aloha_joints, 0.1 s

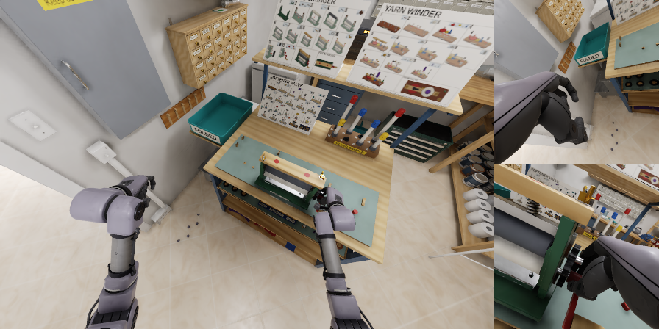R joints 5 9 91 -8 -46 40, 565 -359 99, 32 10 -94, 84 -49 23, 17, tips 15 29 124, 22 61 125, 5 61 125, -12 42 56, -28 40 51. L joints 13 21 126 13 -99 17, 487 357 290, 4 3 -100, -99 -14 -4, 17, tips 16 -24 108, 23 -69 110, 5 -44 74, -11 -40 66, -27 -38 60. Torso joints 649. Base. Head 0 55. Camera 232 0 852, 57 0 -82, 0 -100 0
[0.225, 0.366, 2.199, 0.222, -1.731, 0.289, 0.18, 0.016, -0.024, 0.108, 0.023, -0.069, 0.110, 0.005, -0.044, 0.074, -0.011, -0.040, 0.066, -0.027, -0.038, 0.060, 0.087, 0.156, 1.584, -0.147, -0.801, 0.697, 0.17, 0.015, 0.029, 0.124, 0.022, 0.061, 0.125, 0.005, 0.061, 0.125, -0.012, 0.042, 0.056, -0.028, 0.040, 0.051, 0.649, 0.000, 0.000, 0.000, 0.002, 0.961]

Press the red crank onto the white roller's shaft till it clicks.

[0.225, 0.368, 2.199, 0.223, -1.731, 0.290, 0.18, 0.016, -0.024, 0.108, 0.023, -0.070, 0.110, 0.005, -0.044, 0.074, -0.012, -0.040, 0.065, -0.027, -0.038, 0.060, 0.087, 0.154, 1.584, -0.147, -0.802, 0.696, 0.18, 0.015, 0.029, 0.124, 0.022, 0.062, 0.125, 0.005, 0.062, 0.125, -0.012, 0.042, 0.056, -0.027, 0.040, 0.051, 0.649, 0.000, 0.000, 0.000, 0.002, 0.961]
